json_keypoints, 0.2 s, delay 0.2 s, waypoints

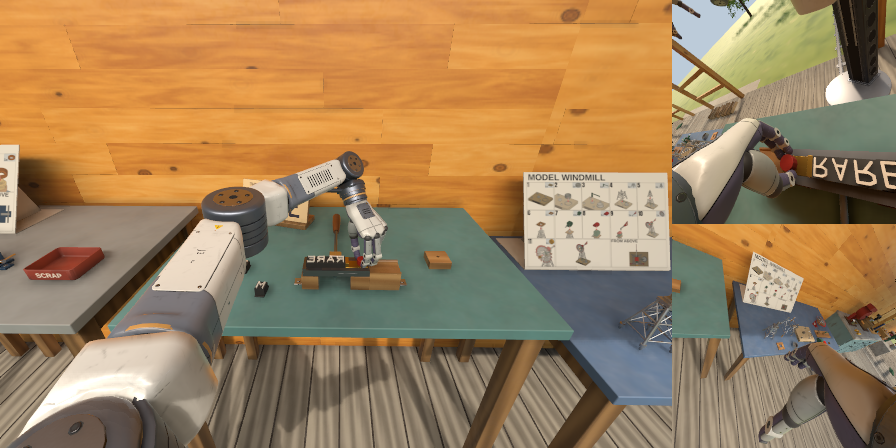R 538 -199 332, 0 0 -100, 100 0 0, 96, tips 15 -12 123, 21 106 124, 4 106 125, -13 107 122, -28 104 102. L 590 405 77, 0 0 -100, 26 97 0, 22, tips 15 -28 124, 24 -65 125, 6 -65 126, -10 -43 56, -22 -41 51. Head 42 28. Camera 118 61 482, 65 59 -47, 67 -74 0
{"right": {"points": [538.0, -199.2, 451.5, 479.9, -198.9, 331.6, 595.9, -199.0, 331.5], "thumb": [14.9, -12.0, 123.1], "index": [21.1, 105.6, 124.2], "middle": [3.9, 106.3, 125.3], "ring": [-12.5, 106.7, 121.6], "little": [-28.1, 104.4, 102.2]}, "left": {"points": [590.8, 404.5, 196.9, 595.6, 425.0, 76.9, 584.8, 384.5, 76.9], "thumb": [14.8, -28.0, 124.4], "index": [24.3, -64.8, 125.4], "middle": [6.4, -65.2, 125.5], "ring": [-10.3, -42.7, 56.1], "little": [-21.8, -41.3, 50.9]}, "head": [0.739, 0.490]}

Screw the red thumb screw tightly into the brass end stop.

{"right": {"points": [537.6, -198.5, 452.0, 479.5, -198.0, 332.0, 595.5, -198.9, 331.9]}, "left": {"points": [590.4, 405.9, 198.9, 575.3, 425.4, 78.9, 603.8, 385.3, 78.9], "thumb": [16.3, -24.8, 124.3], "index": [24.1, -69.6, 125.3], "middle": [6.4, -68.9, 125.4], "ring": [-10.3, -41.7, 58.1], "little": [-21.8, -40.3, 53.9]}}
